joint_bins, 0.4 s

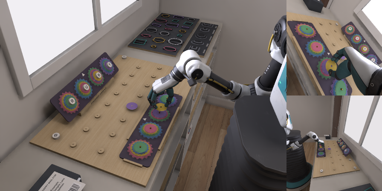R joints -4 16 129 21 -84 -3, 398 -248 73, 1 0 -100, 97 26 1, 32, tips 15 23 124, 23 68 125, 6 71 126, -10 42 56, -22 42 51. Torso joints 382. Base. Camera 378 585 756, 9 -79 -61, -99 -13 2

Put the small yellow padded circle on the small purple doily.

129 127 126 127 128 127 45 128 128 128 128 128 128 128 128 128 128 128 128 128 128 128 128 128 128 128
